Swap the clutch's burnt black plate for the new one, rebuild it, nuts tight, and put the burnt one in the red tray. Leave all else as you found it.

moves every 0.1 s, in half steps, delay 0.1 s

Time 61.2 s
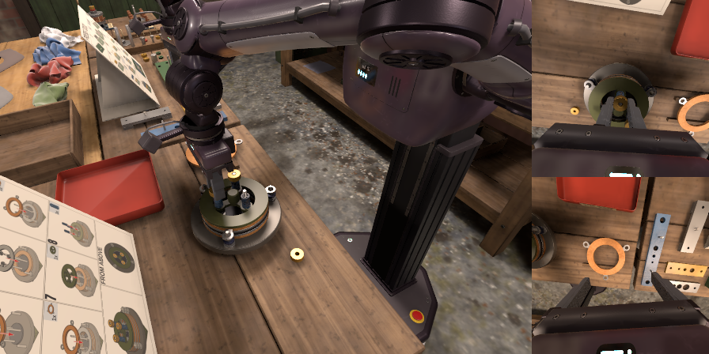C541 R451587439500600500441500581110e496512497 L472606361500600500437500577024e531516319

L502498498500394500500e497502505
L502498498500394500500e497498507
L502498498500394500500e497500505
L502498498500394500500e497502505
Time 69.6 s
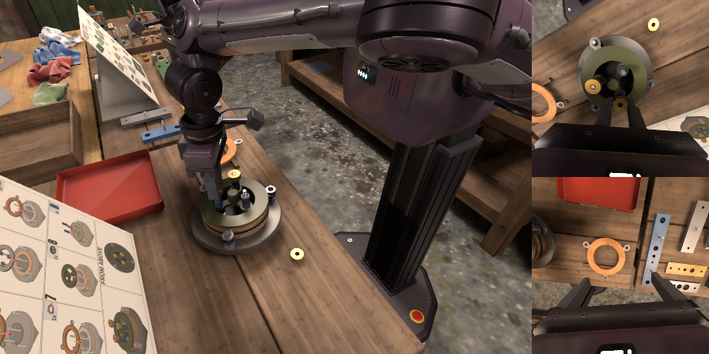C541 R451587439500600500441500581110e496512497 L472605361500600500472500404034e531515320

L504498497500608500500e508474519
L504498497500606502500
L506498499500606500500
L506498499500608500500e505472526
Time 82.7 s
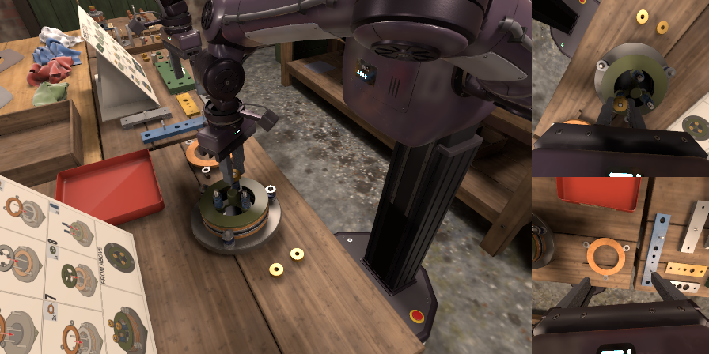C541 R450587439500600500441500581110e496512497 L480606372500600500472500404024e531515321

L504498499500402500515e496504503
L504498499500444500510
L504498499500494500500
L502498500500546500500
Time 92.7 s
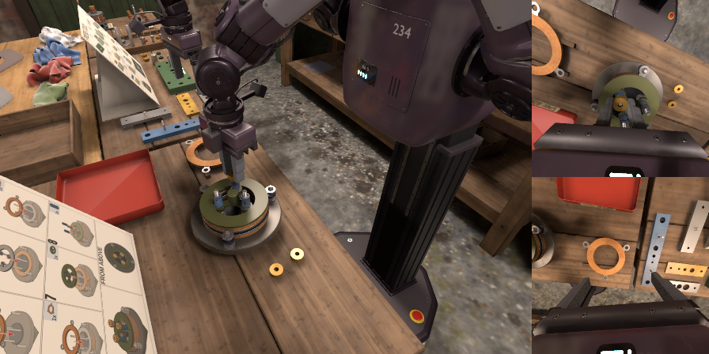C541 R451587439500600500441500581110e496512497 L480606372500600500580500440024e540495339

L502500500500392500500
L502500500500392500500
L502500500500394500500
L502500500500394500500
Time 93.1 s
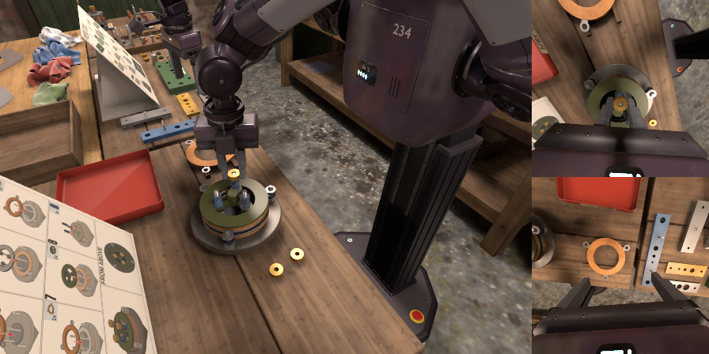C541 R451587439500600500441500581110e496512497 L480606372500600500596500528024e537500332

L502500500500392500500
L502500500500394500500
L502500500500394500500e488524482
L502498500500394500500
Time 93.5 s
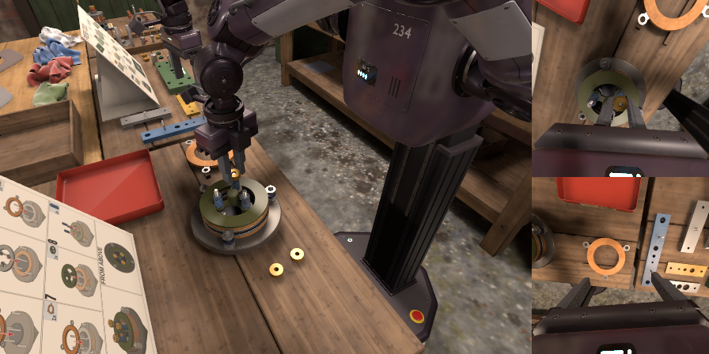C541 R451587439500600500441500581110e496512497 L480606372500600500544500590024e534506327

L502498500500392500500
L502498500500392500500
L502498500500394500500
L502498500500394500500e490524490
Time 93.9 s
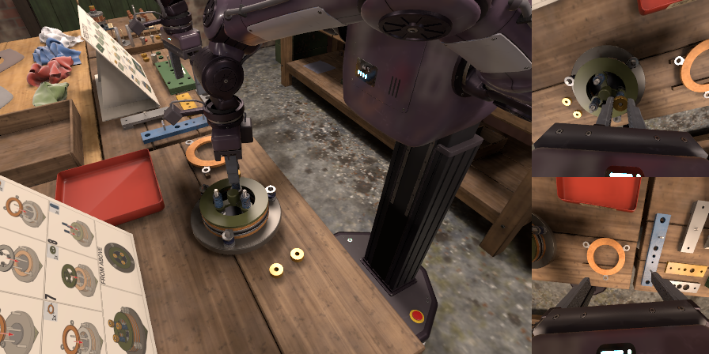C541 R450587439500600500441500581110e496512497 L480606372500600500464500593024e531513322

L502498500500394500500e495512497
L502498500500392500500e496506501
L502498500500392500500e496502503
L502498500500394500500e496502503
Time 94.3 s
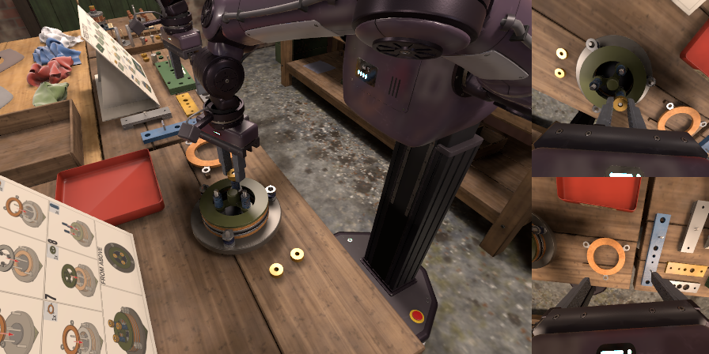C541 R451587439500600500441500581110e496512497 L480606372500600500407500536024e531514321

L502498500500394500500e499498506
L502498500500394500500e496504503
L502498500500394500500e497502505
L502498500500392500500e499500504
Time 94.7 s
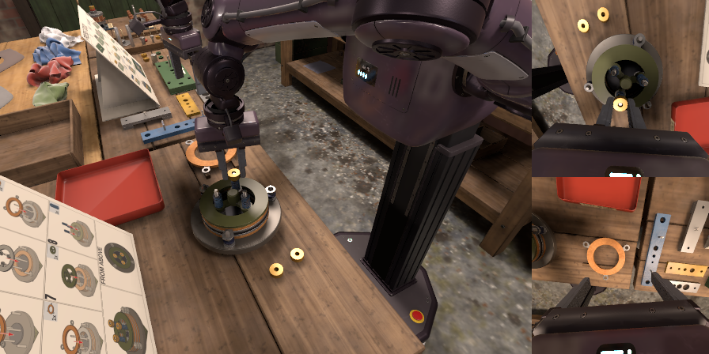C541 R451587439500600500441500581110e496512497 L480606372500600500406500465024e531514321

L502498500500394500500e499498504
L502498500500394500500e496502503
L502498500500392500500e496504503
L502498500500392500500e496510499
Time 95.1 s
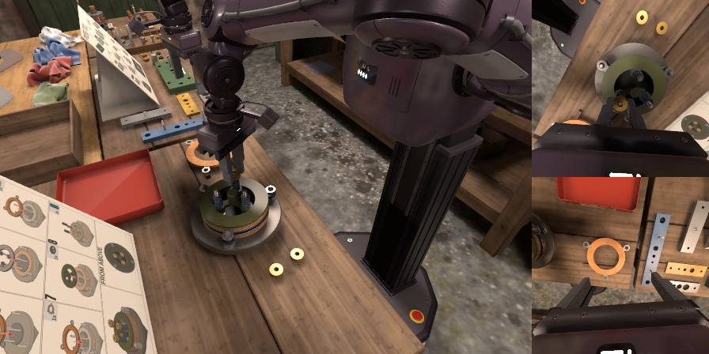C541 R451587439500600500441500581110e496512497 L480606372500600500462500407024e531515321

L502498500500402500500
L502498500500440500500
L502498500500480500500
hold
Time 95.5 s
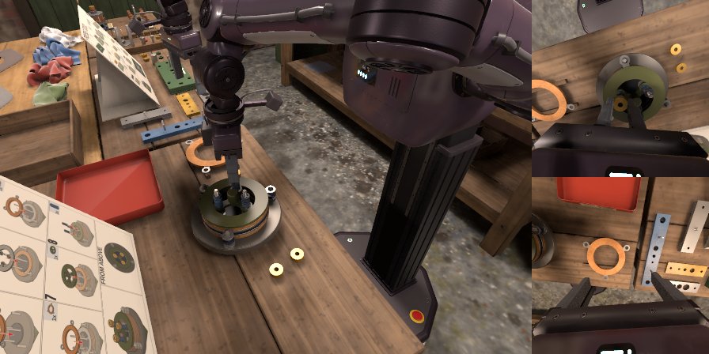C541 R451587439500600500441500581110e496512497 L480606372500600500509500400024e530517320

hold
L502498500500504500515
L502498500500516500510
L502498500500552500500e504486507
L502498500500590500500
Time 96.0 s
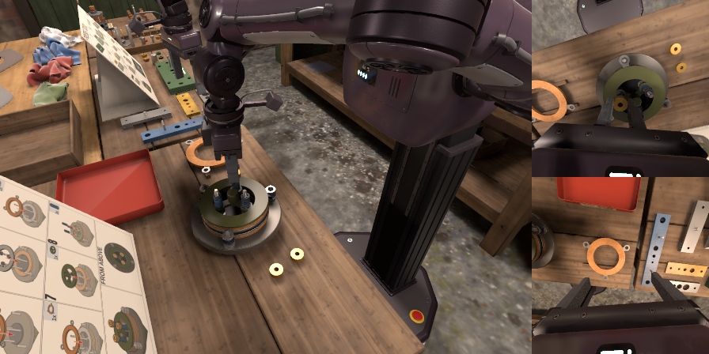C541 R451587439500600500441500581110e496512497 L480606372500600500491500400033e530516321

L504500499500606500500e507474517
L506500499500608500500
L505498497500606500500
L504498497500606500500e508474521
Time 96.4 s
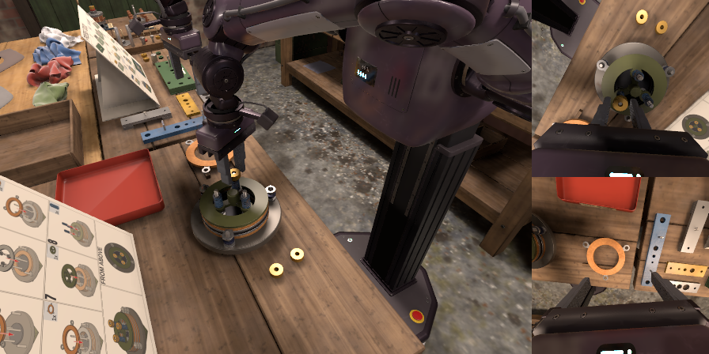C541 R450587439500600500441500581110e496512497 L480606372500600500427500431034e532510323

L502498498500606500500
L502498500500606500500
L504500499500608500500e511474524
L504500499500608502500
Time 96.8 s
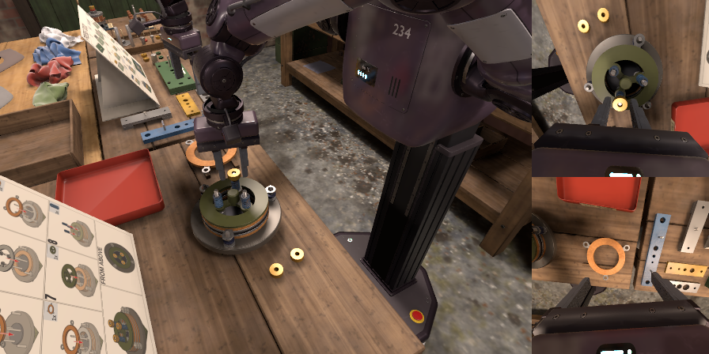C541 R450587439500600500441500581110e496512497 L480606372500600500400500507034e535504328

L504498499500606502500
L504498499500606500500e510476529
L502498500500606500500
L502498500500606500500
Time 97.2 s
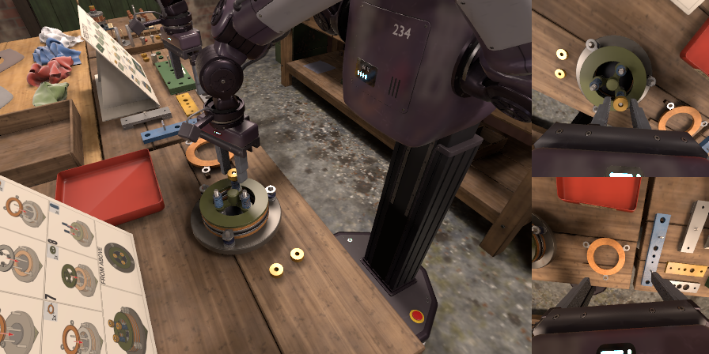C541 R451587439500600500441500581110e496512497 L480606372500600500446500584034e538498334

L502498500500606500500e511480533
L504498497500606500500e506488521
L504498497502608500500e501498506
L502500498502608500500e498500502
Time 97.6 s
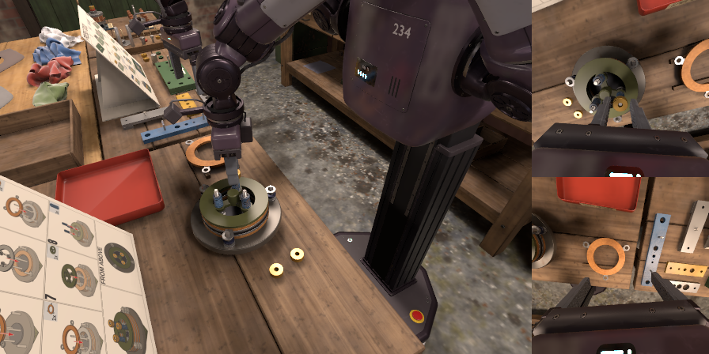C541 R451587439500600500441500581110e496512497 L480606372501600500525500597034e540495338

L502498500500606502500e497502505
L502498500500606502500e496502501
L504498499500606500500e496504501
L504500499500606500500e497502505
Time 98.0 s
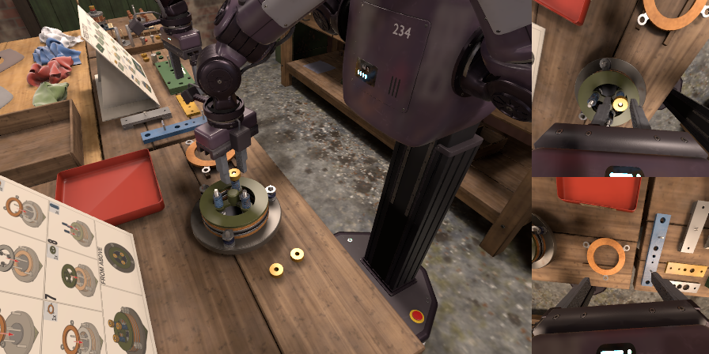C541 R450587439500600500441500581110e496512497 L480606372500600500583500556034e540495338

L502500500500606500500e496504501
L502498500500608500500e496504499
L502498500500608500500e496504499
L504498499500606500500
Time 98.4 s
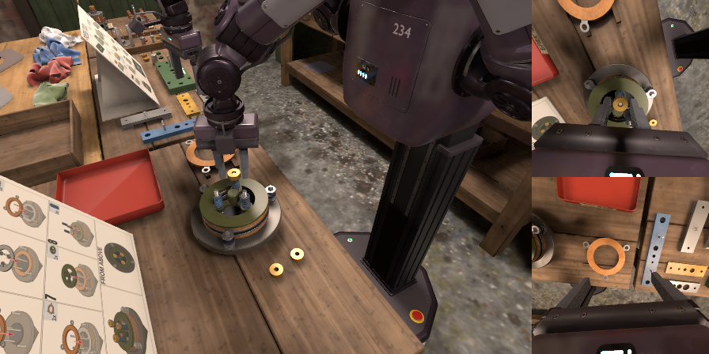C541 R450587439500600500441500581110e496512497 L480606372500600500597500476034e540495338

L504498499500606500500
L504498499500600500466
L504498499500558500500
L502500498500506500500
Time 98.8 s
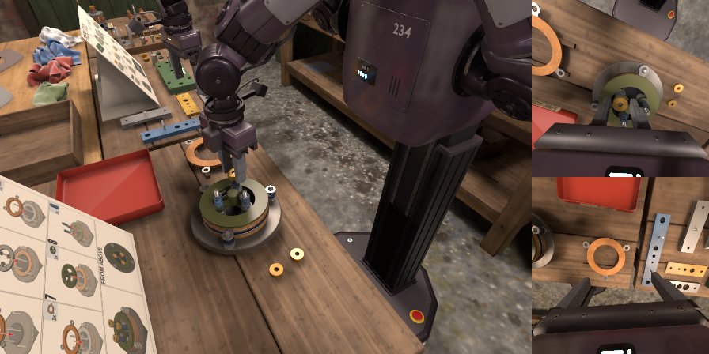C541 R451587439500600500441500581110e496512497 L480605372500600500554500416034e542492344

L502500498500452500500
L502498500500410500500
L502498500502394502500
L502498500500394502500
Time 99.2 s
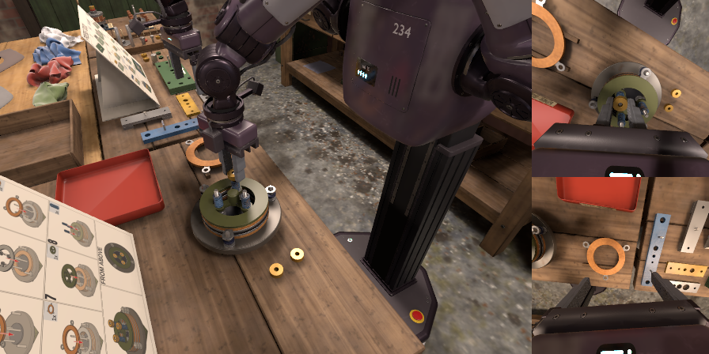C541 R450587439500600500441500581110e495512497 L480606372500600500586500449024e540495338

L502498500500394500500
L502498500500392500500
L502498500500394500500
L502498500500394502500
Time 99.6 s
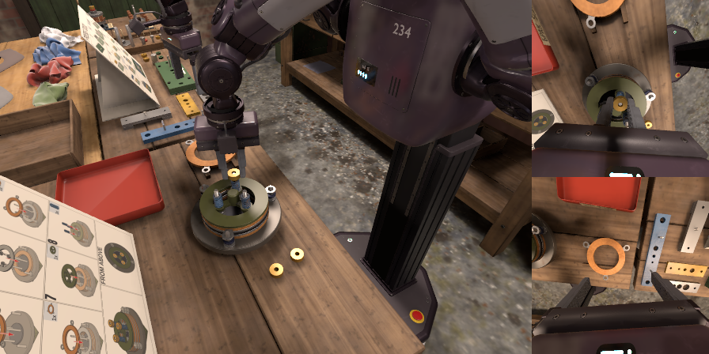C541 R451587439500600500441500581110e496512497 L480606372500600500596500529024e536501331

L502498500500394502500
L504498499500392500500
L504498499500392500500e488526482
L504498499500394502500
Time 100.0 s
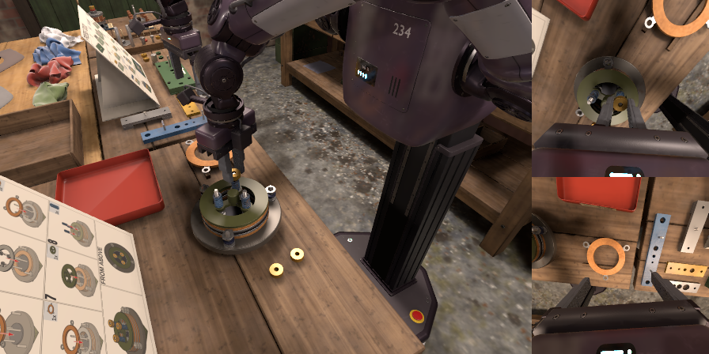C541 R450587439500600500441500581110e496512497 L480606372500600500544500590024e534507326

L504498499500394500500
L502498500500394500500
L502498500500394500500e489526488
L502498500500392500500
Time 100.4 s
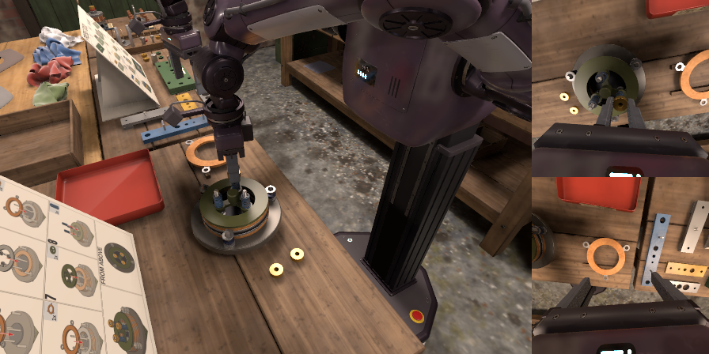C541 R451587439500600500441500581110e496512497 L480605372500600500464500593024e532513322

L504498499500392500500e496510499
L504498499500394500500e498504500
L504498499500394500500e497500505
L502498500500394500500e498500502
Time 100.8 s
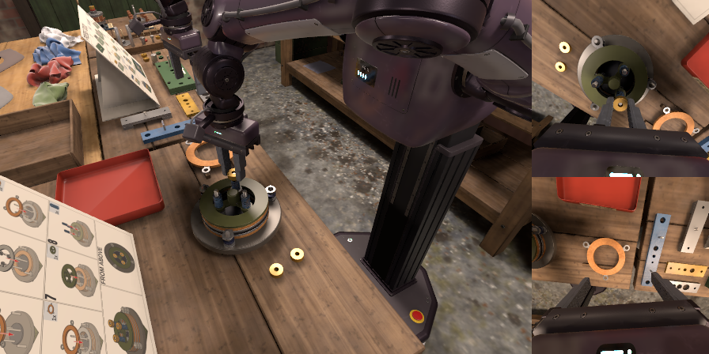C541 R450587439500600500441500581110e496512497 L480605372500600500407500536024e531514321

L502498500500394500500e499498504
L502498500500392500500e498502502
L502498500500392500500e498502502
L502498500500394500500e499498504
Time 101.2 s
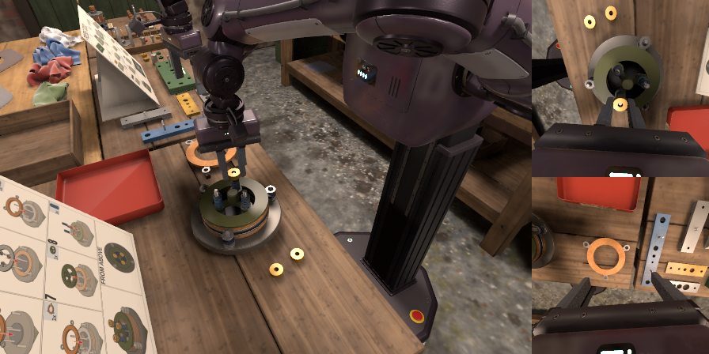C541 R451587439500600500441500581110e496512497 L480605372500600500415500447024e531514321

L502498500500394500500e496502503
L502498500500392500500e498502502
L502498500500392500500e498504500
L502498500500400500500
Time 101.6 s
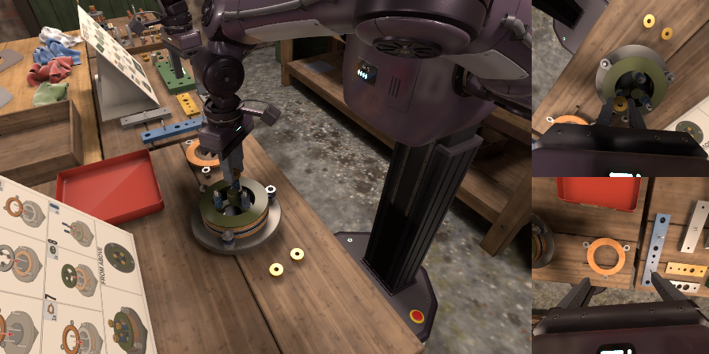C541 R451587439500600500441500581110e496512497 L480605372500600500472500404024e531514321

L502498500500440500500
L502498500500480500500
hold
hold
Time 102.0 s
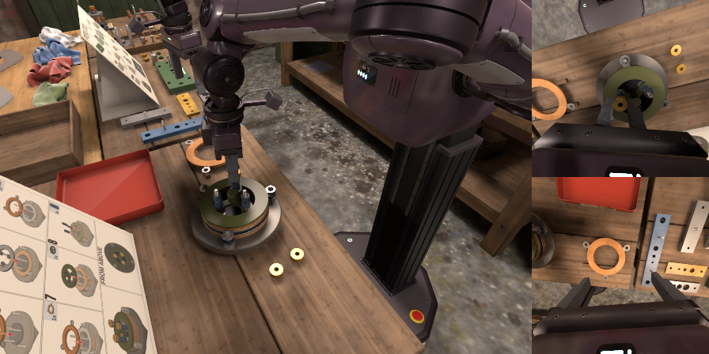C541 R451587439500600500441500581110e496512497 L480605372500600500509500400024e530517320

L502498500500506500514
L502498500500516500510
L502498500500552500500e504484511
L502498500500590500500
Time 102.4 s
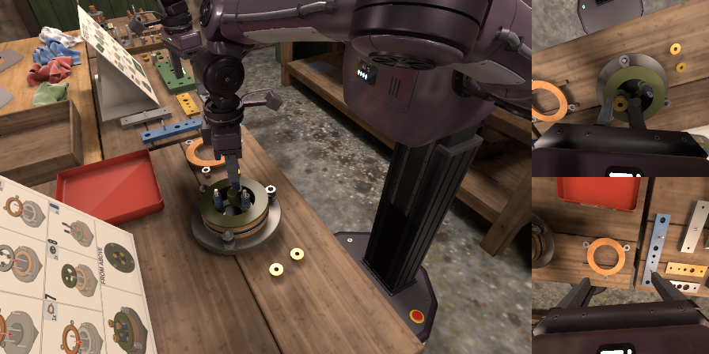C541 R450587439500600500441500581110e496512497 L480605372500600500491500400038e531515321

L504500499500604500500e507474517
L505500497500606500500
L504498497500608502500
L504498497500608502500e510472520
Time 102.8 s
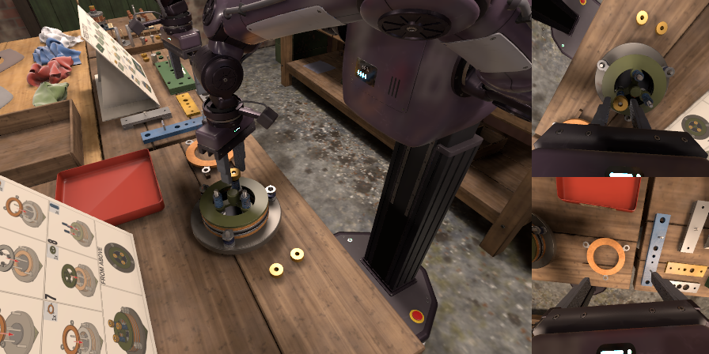C541 R451587439500600500441500581110e496512497 L480605372500600500428500431034e533509324

L504498499500606500500
L502498500500606500500
L502498500500606500500e509476525
L504498499500606500500
